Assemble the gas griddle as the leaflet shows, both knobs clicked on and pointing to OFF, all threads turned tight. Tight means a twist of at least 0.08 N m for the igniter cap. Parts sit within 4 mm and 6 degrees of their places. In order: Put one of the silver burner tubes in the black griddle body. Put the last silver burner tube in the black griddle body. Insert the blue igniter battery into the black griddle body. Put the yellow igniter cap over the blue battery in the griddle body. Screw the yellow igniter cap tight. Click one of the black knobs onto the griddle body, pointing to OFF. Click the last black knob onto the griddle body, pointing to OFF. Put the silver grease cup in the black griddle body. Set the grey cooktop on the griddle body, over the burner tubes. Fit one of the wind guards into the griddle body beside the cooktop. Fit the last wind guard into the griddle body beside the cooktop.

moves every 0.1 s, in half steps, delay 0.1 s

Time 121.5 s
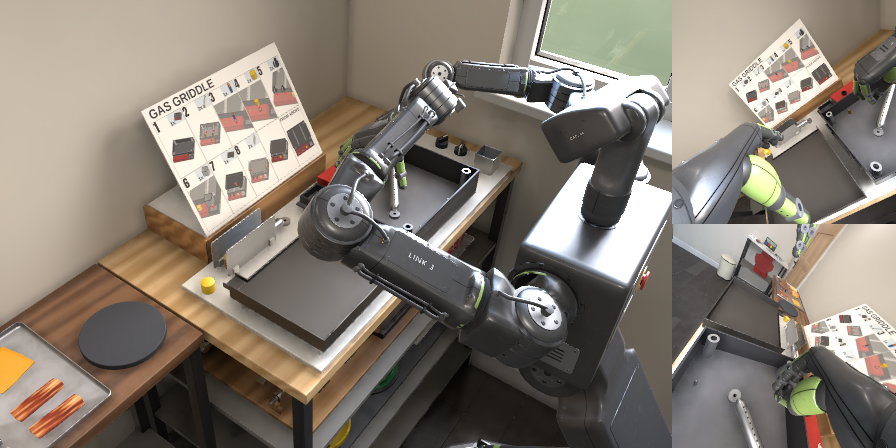C539 R534721577491599493415489449000t515542624i524552625m506554625r490540565l479539559e632678586 L521683513500600500582500443096t515512623i521394624m504394625r487393622l472396602e501651434

R514554551506556488500t500488500i500511500m500510500
R512552545505552489500t500493500i500507500m500506500
R507548531503538493500t500492500i500507500m500507500e504496499
R505540518502524496500i500504500
R502518506503510498500
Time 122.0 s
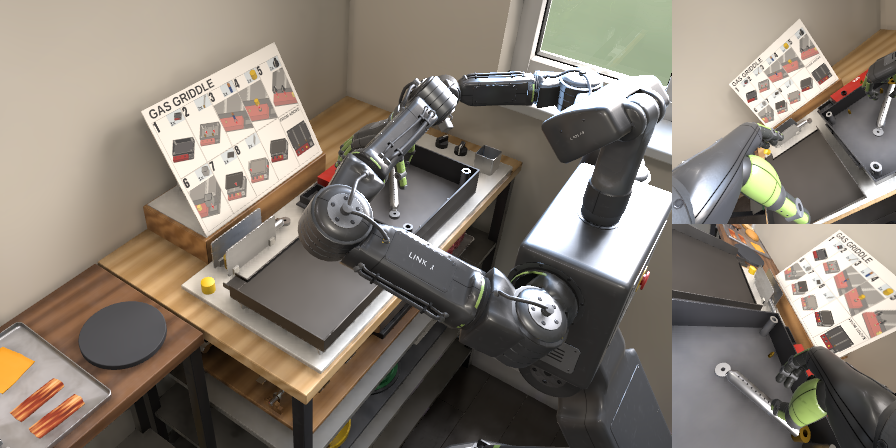C539 R538736589499600499400499492025t515527624i524567625m506567625r490540566l479539560e636678586 L521683513500600500582500443096t515512623i521394624m504394625r487393622l472396602e501651434

hold
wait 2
R501498497
hold
hold
R503506501502506499500
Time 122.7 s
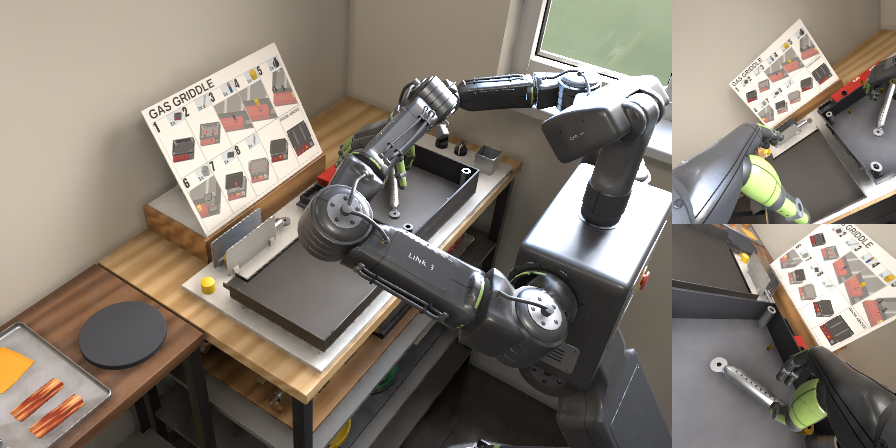C539 R538739591500600500400500497030t515524624i524569625m506569625r490540566l479539560e636678586 L521683513500600500582500443096t515512623i521394624m504394625r487393622l472396602e501651434

R505516504501512497500
R504528502501510497500
R503536501
R502534499
R501524497
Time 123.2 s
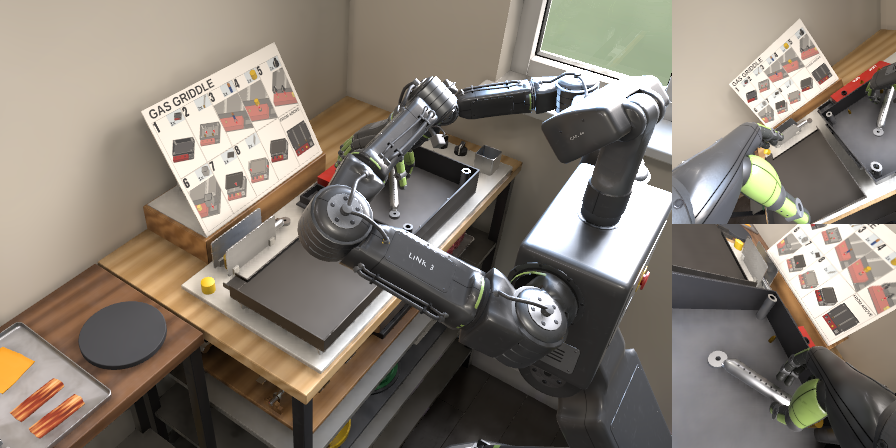C539 R539746592502600501400502503030t515524624i524569625m506569625r490540566l479539560e635680586 L521683513500600500582500443096t515512623i521394624m504394625r487393622l472396602e501651434

R499510496
hold
hold
Rt500505500i500495500m500496500
hold
Rt500505500i500495500m500496500
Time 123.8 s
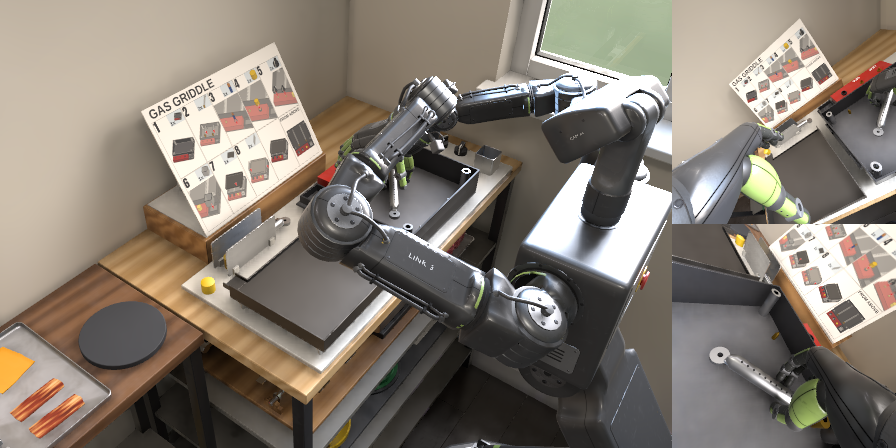C539 R539749592502600501400502503028t515525624i524568625m506569625r490540566l479539560e635681586 L521683513500600500582500443096t515512623i521394624m504394625r487393622l472396602e501651434

Rt500504500i500495500m500496500
Rt500499500i500495500m500496500
Ri500499500m500496500
Rt500503499i499498499m501500500
Rt501511498i499497499m500499499r500500499l500501498
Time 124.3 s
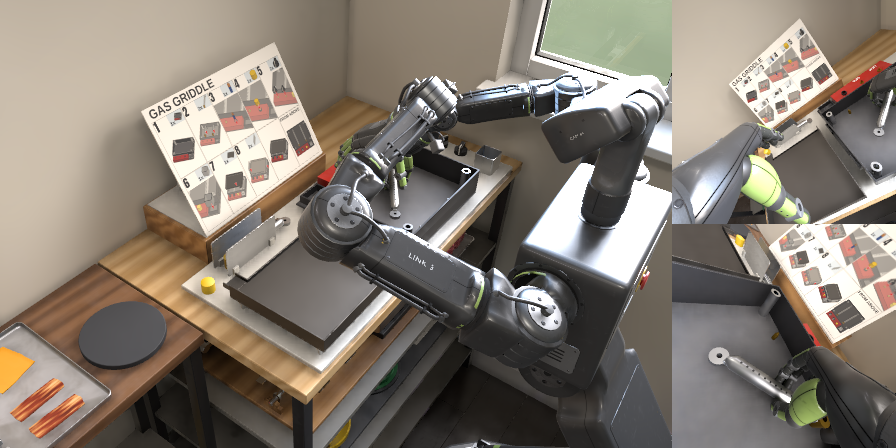C539 R539748592502600501400502503020t515527624i524562626m506562625r490540566l479539560e635681586 L521683513500600500582500443096t515512623i521394624m504394625r487393622l472396602e501651434

Rt502516496i499494498m500497498r500500497l501500497
Rt502515496i499493498m499495498l501500497
Ri499492498m500494498r500500497l501500497
Rr500500497
Rr500500497l500500498
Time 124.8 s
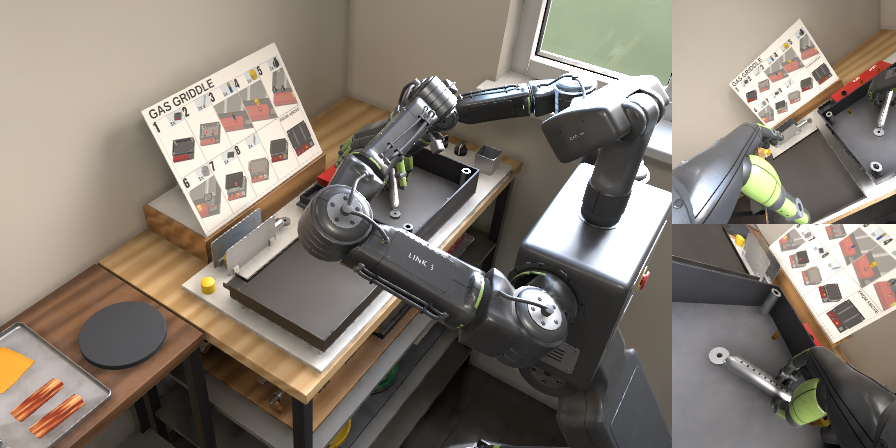C539 R539749592502600501400502503017t515531624i524562626m506563625r490540562l479539556e635681586 L521683513500600500582500443096t515512623i521394624m504394625r487393622l472396602e501651434

Rr500500497l500500498
hold
R501494497r500501497l500501498
R501474497
R501448497
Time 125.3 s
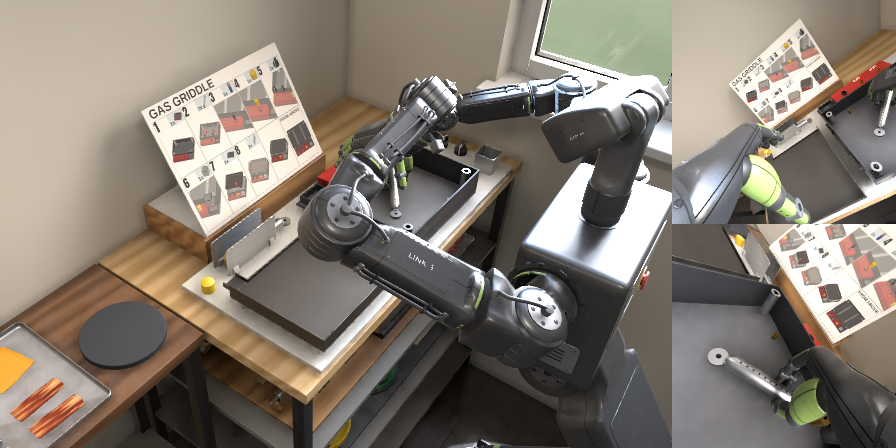C539 R539748592502600501400502503017t515531624i524562626m507563625r490541558l479540553e635681586 L521683513500600500582500443096t515512623i521394624m504394625r487393622l472396602e501651434

R499420491500494500500r499501499l500501499
R497404482500486500500e496468498
R493402469502472499500
R488414458501456497500r500501499l500501499
R484442448499446496500
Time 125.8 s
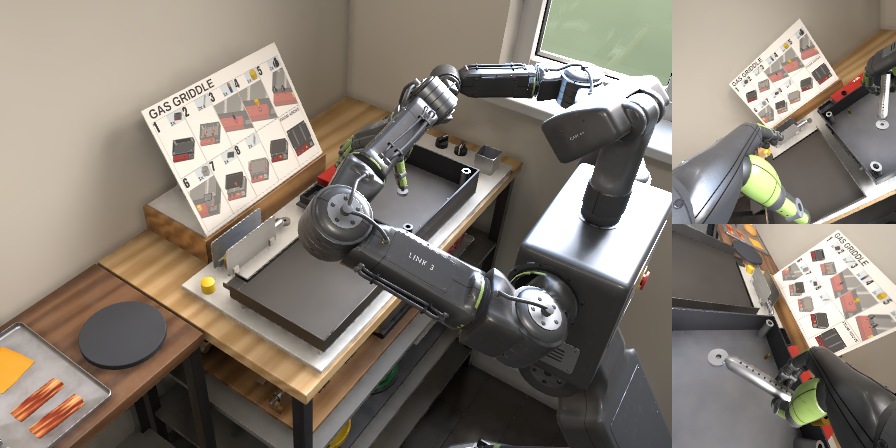C539 R538726587502600502401503487017t515531624i524562626m507563625r490542557l478541552e635675586 L521683513500600500582500443096t515512623i521394624m504394625r487393622l472396602e501651434

R481468445501442497500
R480488443501440497500
R482500442498440497500e442502494
R483522444499442498500
R485544450501446497500
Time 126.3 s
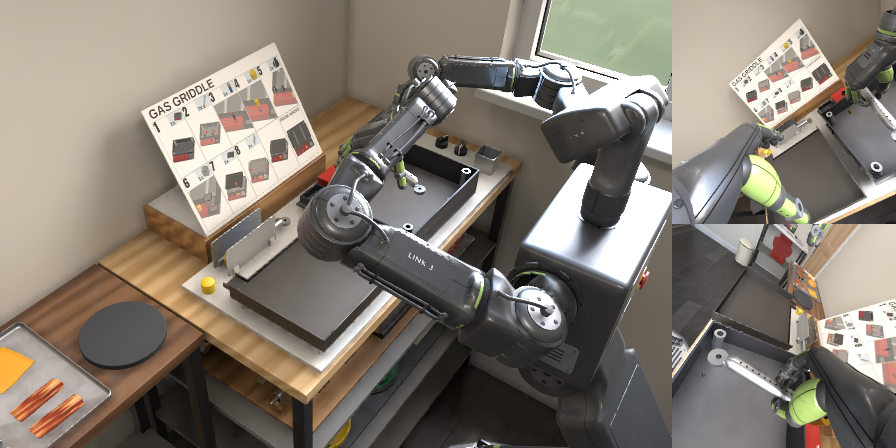C539 R532721573504600502423505437017t515531624i524562626m507563625r490542556l478542551e623674585 L521683513500600500582500443096t515512623i521394624m504394625r487393622l472396602e501651434

R489564464501462497500
R494572477500478500500
R499568488500488500500
R501554494e489522495
R501528497e494508499
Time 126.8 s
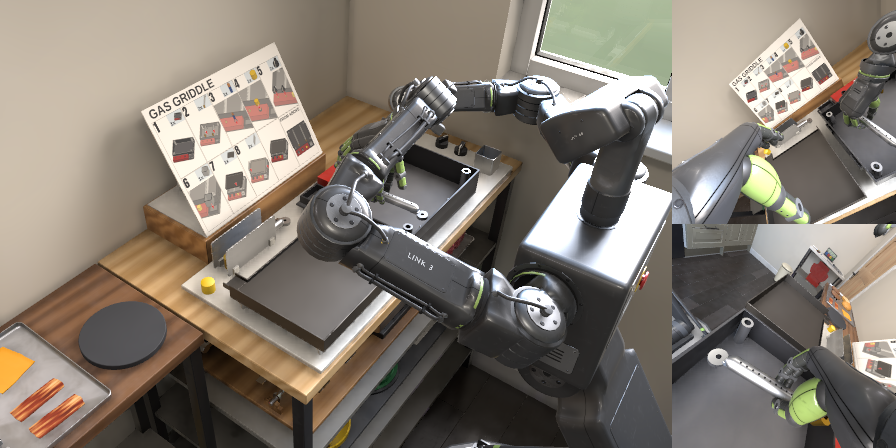C539 R530739566505600503443506418017t515531624i524562626m507563625r490542556l478542551e613683583 L521683513500600500582500443096t515512623i521394624m504394625r487393622l472396602e501651434

R501506497
hold
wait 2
R502496499498502501500
R503496501498504501500
R503498501498506501500
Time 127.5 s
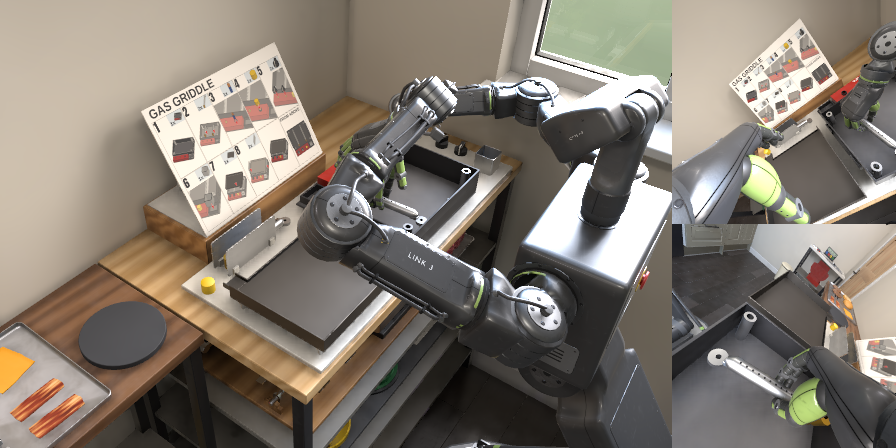C539 R530742566504600503442505419017t515531624i524562626m507563625r490542556l478542551e613684583 L521683513500600500582500443096t515512623i521394624m504394625r487393622l472396602e501651434

R502500499498506501500
R502504496
R501510497m499493497r500501499
R501516497
R501518497
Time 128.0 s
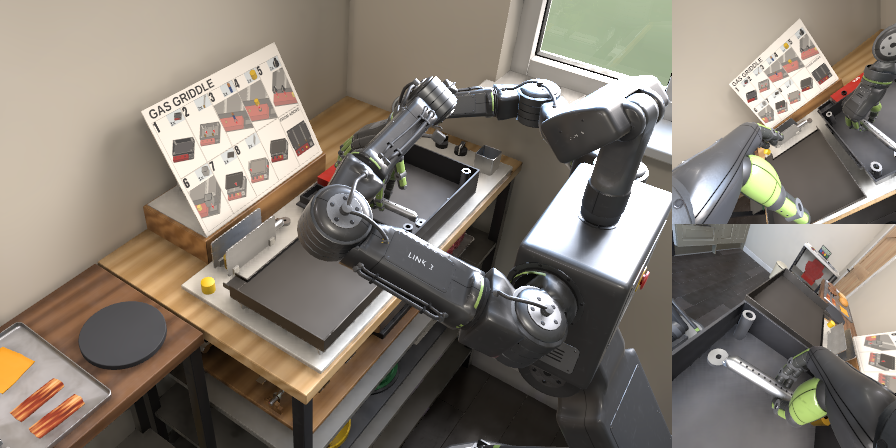C539 R530744567504600502439504421017t515531624i524562626m507563625r490543556l478542551e614685584 L521683513500600500582500443096t515512623i521394624m504394625r487393622l472396602e501651434

R501518497
R501516497
R501508497
hold
hold
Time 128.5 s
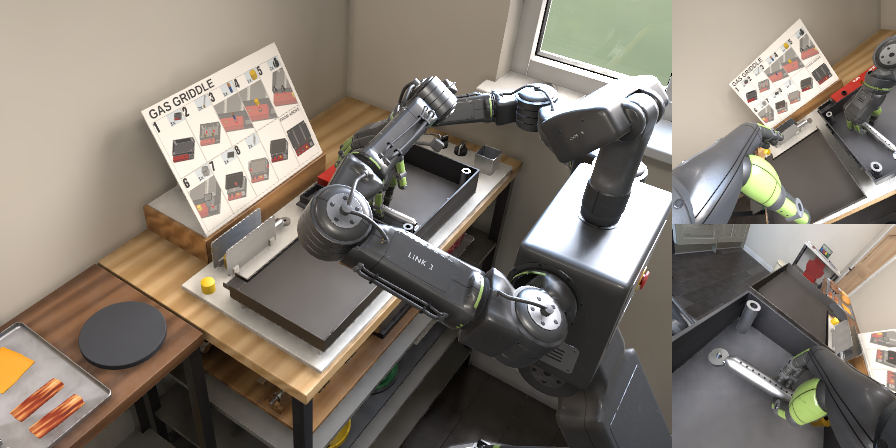C539 R530749567504600502439504421016t515530624i524562626m506562625r490543555l478542551e614688584 L521683513500600500582500443096t515512623i521394624m504394625r487393622l472396602e501651434

hold
hold
Rt501507498i500496499m500497499
Rt500501500i500500501m500500501
Rt500498500i500502500m500502500
Rt500496500i500504500m500504500
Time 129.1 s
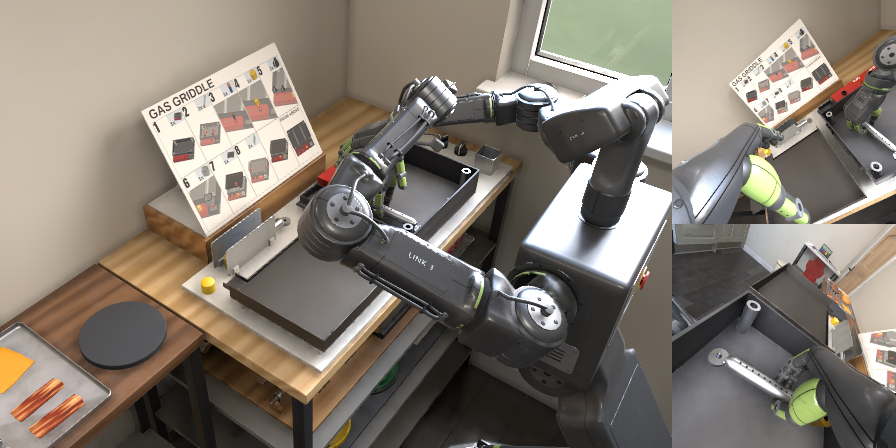C539 R530749567504600502439504421019t515529624i524562626m506563625r490543555l478542551e614688584 L521683513500600500582500443096t515512623i521394624m504394625r487393622l472396602e501651434

Ri500504499m500504499
Ri500505500r500499501l500500501
R501498497m500502500r500498504l500498504
Rm500501501r500497505l500499503
R501486497m500501501r500499506l501498505
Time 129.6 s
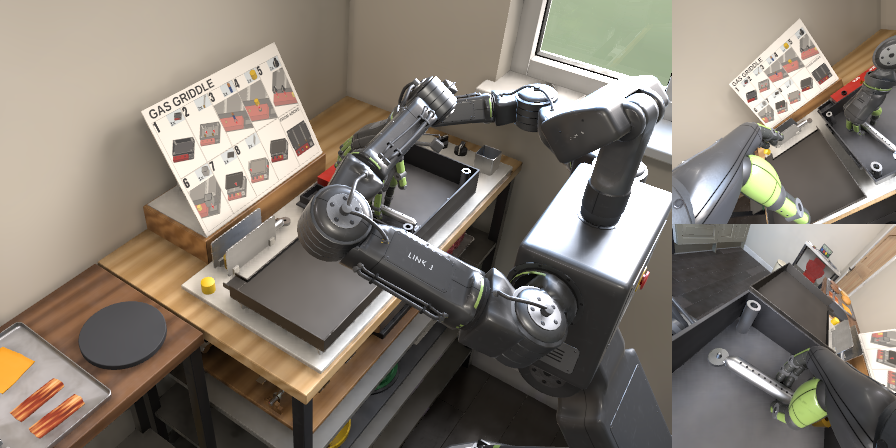C539 R530749567504600502439504421027t515526624i524568626m506567624r490541558l478541553e614688584 L521683513500600500582500443096t515512623i521394624m504394625r487393622l472396602e501651434

R501468497r500500503l500500503
R496446498501504502500r500500502l500500503e501474502
R487426499499512503500r500500502l500500502e500464500
R471428501498524504500i500499499e496468498
R449448504497538507500r500500502e482478495
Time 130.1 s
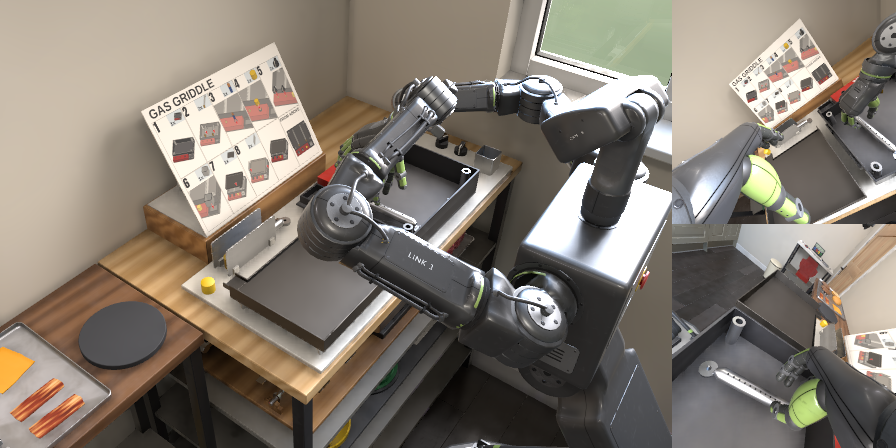C539 R528736567502600501434502425028t515525624i524568626m506568625r490540564l478540558e615683584 L521683513500600500582500443096t515512623i521394624m504394625r487393622l472396602e501651434

R435470504497548509500t500501500i500499500m500499500r500500502l501500501e481486494
R430482505495552511500e475486493
R431490506495552511500t500503500m500499500l501499501
R434488507497550509500t500501500
R442492504498546508500
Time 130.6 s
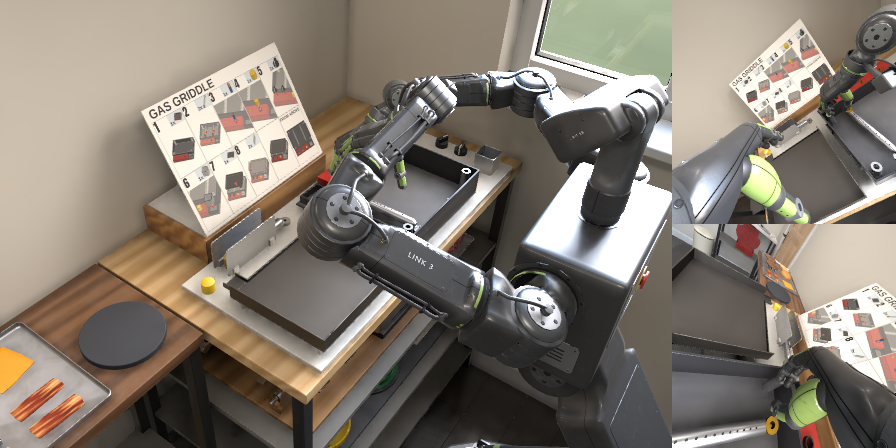C539 R510730569494600498408494462025t515527624i524567626m506567625r490540566l479539559e609677582 L521683513500600500582500443096t515512623i521394624m504394625r487393622l472396602e501651434

R455492502498536508500t500499500
R473494499499522506500
hold
R499498498501502502500
hold
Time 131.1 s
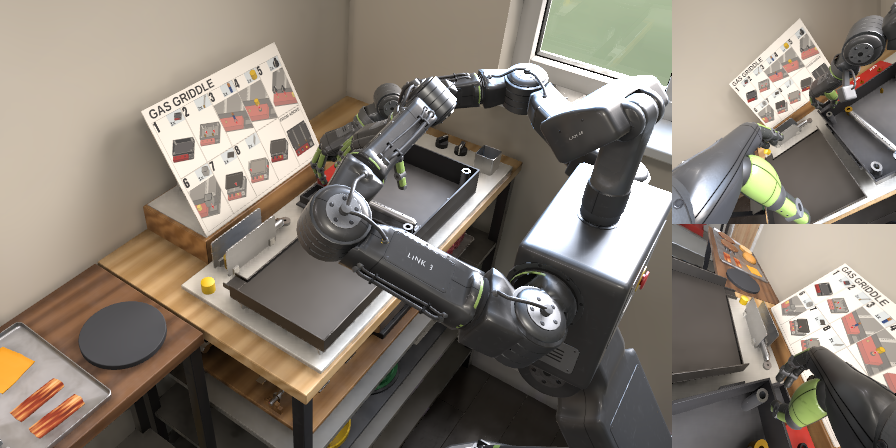C539 R501729570489599498402489484025t515527624i524567626m506567625r490540566l479539560e604674580 L521683513500600501582500443096t515512623i521394624m504394625r487393622l472396602e501651434

hold
hold
hold
R503500498
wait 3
B499504499
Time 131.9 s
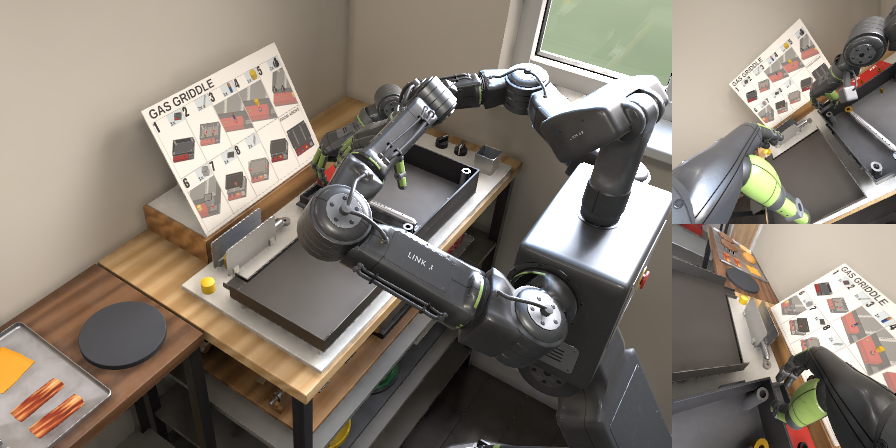C539 R501729570489599499402489484026t515527624i524567626m506567625r490540566l479539560e604674580 L521683513500600501582500443096t515512623i521394624m504394625r487393622l472396602e501651434

B496516497
B491531494
R497494485 B489540493
B488542493
B490536494
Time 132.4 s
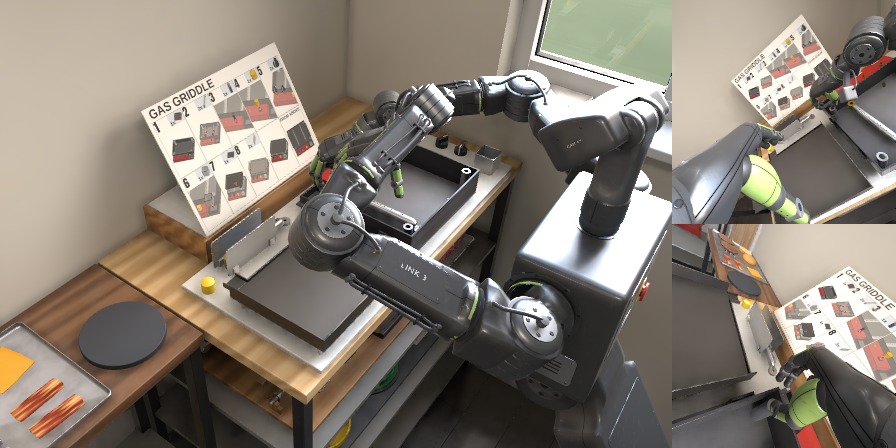C539 R499730561489599498402489486026t515527624i524567626m506567625r490540566l479539560e602674569 L518683504500600500581500442096t515512623i521394624m504394625r487393622l472396602e496651424

B494522496
hold
hold
hold
hold
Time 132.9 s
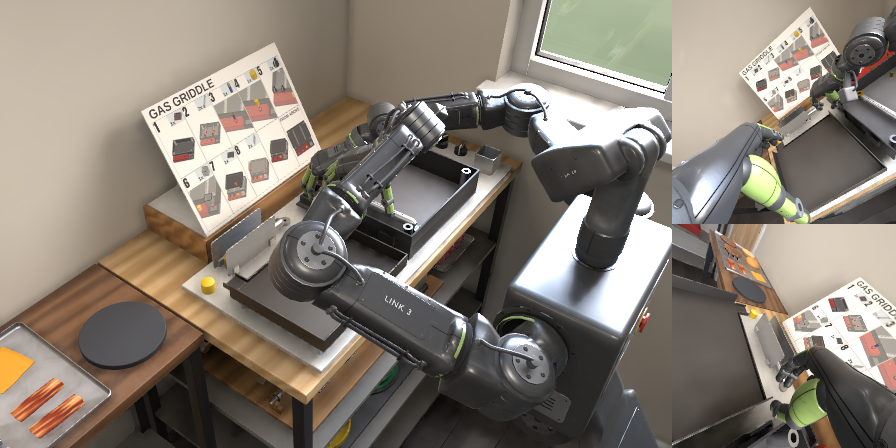C539 R496730552489599499401489487025t515527624i524567626m506567625r490540566l479539560e601675559 L515683495500600500580500441096t515512623i521394624m504394625r487393622l472396602e493651417

hold
hold
hold
hold
hold
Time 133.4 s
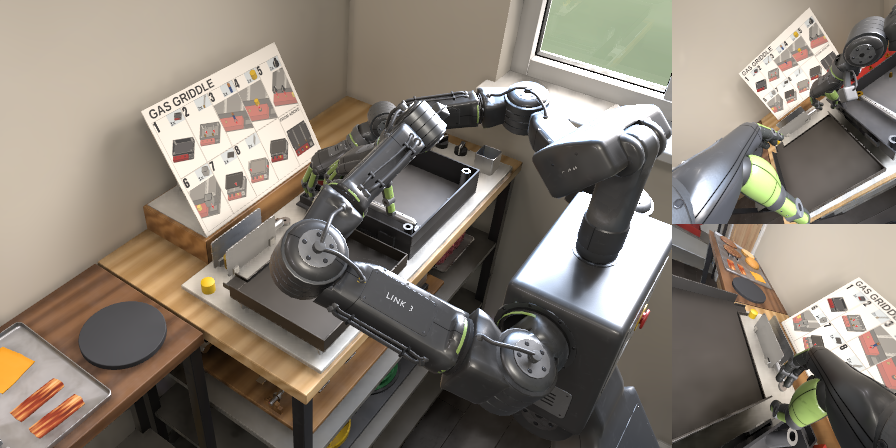C539 R496729551489599499401489487026t515527624i524567626m506567625r490540566l479539560e600674559 L514683494500600501581501441096t515512623i521394624m504394625r487393622l472396602e493651416

hold
R487502499501512502500
R467508498502524506500
R450516501503536508500
R439522503503546508500
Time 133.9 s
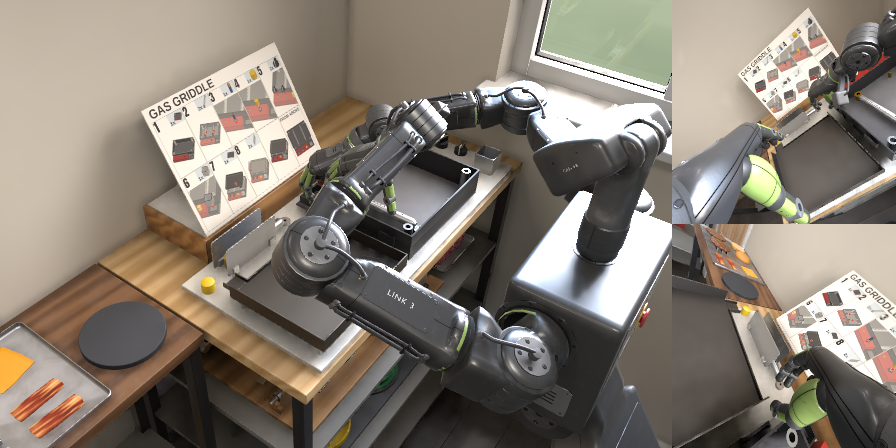C539 R493731553487599500401487496026t515527624i524567626m506567625r490540566l479539560e598673558 L515683495500600500581500441096t515512623i521394624m504394625r487393622l472396602e493651416

R433522505504552509500
R430524505505554511500
R430524505504552512500
R435522504504550512500e423528442
R453526503504538509500
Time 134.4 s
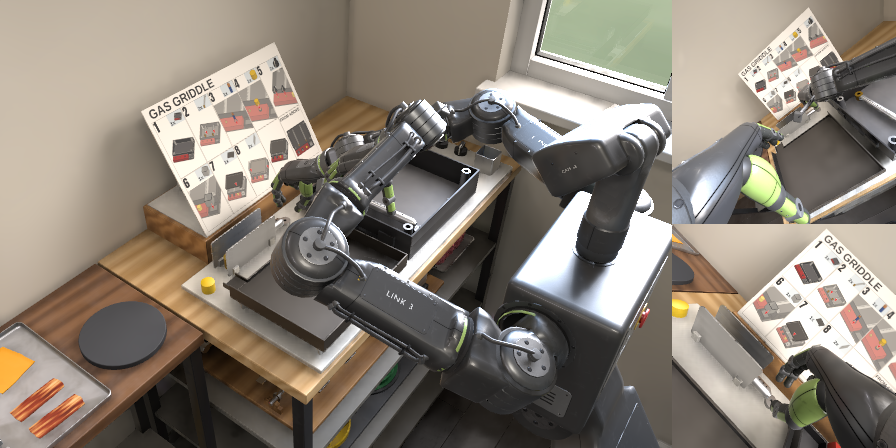C539 R474738555481598511411479540026t515527624i524567626m506567625r490540566l479539560e579674548 L515683495500600500581500441096t515512623i521394624m504394625r487393622l472396602e493651416

R471528501503524505500
R490518500
R500504500
hold
hold
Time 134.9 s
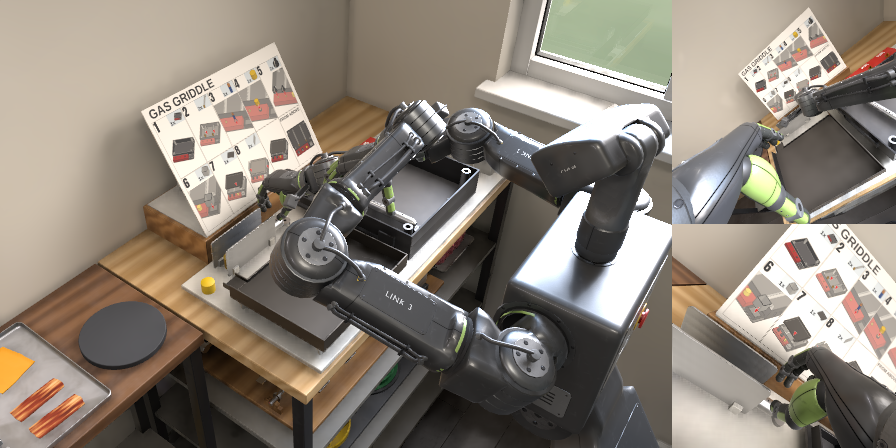C539 R467743556480597516421474556025t515527624i524567626m506567625r490540566l479539560e570679540 L515683494500600501581500441096t515512623i521394624m504394625r487393622l472396602e493651416

hold
hold
R505512497500502500500
R507526495
R505534497499500498500
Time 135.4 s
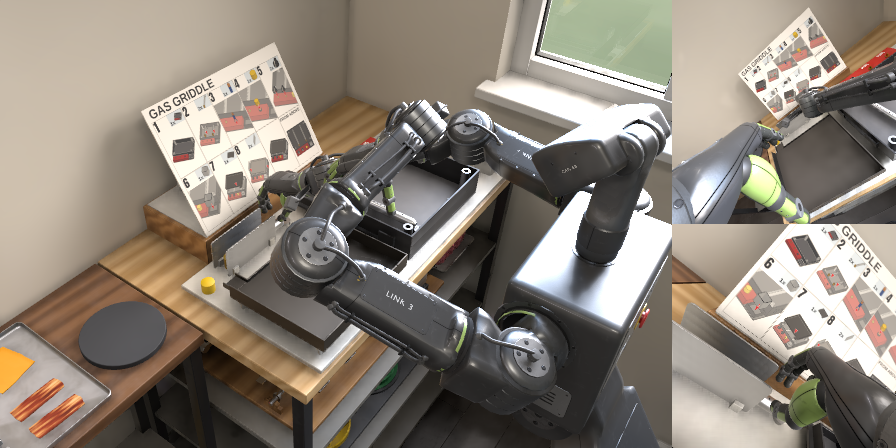C539 R467745556480597516422474557025t515527624i524567626m506567625r490540566l479539560e570680540 L515683495500600501581500441096t515512623i521394624m504394625r487393622l472396602e493651416

R503534498
R503528498
R503522498
R502510499
hold
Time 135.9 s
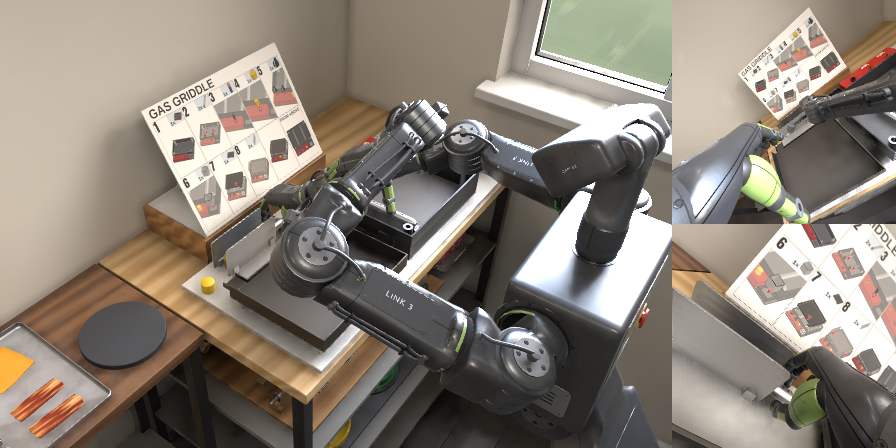C539 R468753556481597516422475557025t515527624i524567626m506567625r490540566l479539560e569686539 L515683495500600501581500441096t515512623i521394624m504394625r487393622l472396602e493651416

hold
Rt500505500i500494500m500495500
hold
Ri500494500m500495500 L502498499
Rt500501500i499498500m500499500
Rt501509497i499495498m500496498r500500499l500500499
